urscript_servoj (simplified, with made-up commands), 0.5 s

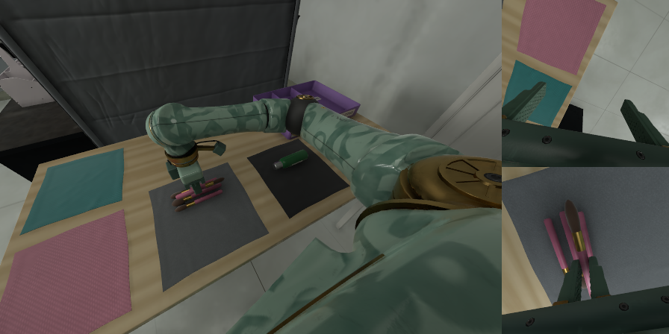R joints 87 31 -78 105 118 -119 35, 490 -110 68, 0 1 -100, -98 21 0, 12. L joints 134 42 -107 65 156 -131 69, 590 357 311, 0 0 -100, 0 100 0, 110. Torso joints 224. Base. Head -40 49. Camera 177 -50 475, 50 -43 -75, -64 -76 0
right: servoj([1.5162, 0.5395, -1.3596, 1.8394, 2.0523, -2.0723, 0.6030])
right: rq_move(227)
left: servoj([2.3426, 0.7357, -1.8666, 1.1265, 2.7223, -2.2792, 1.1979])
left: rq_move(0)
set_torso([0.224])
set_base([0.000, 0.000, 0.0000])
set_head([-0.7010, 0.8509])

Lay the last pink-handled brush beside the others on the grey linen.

right: servoj([1.5181, 0.3930, -1.3560, 1.7164, 2.0319, -2.0818, 0.5302])
right: rq_move(255)
left: servoj([2.3414, 0.7370, -1.8657, 1.1274, 2.7210, -2.2778, 1.1966])
set_base([-0.004, -0.001, -0.0855])
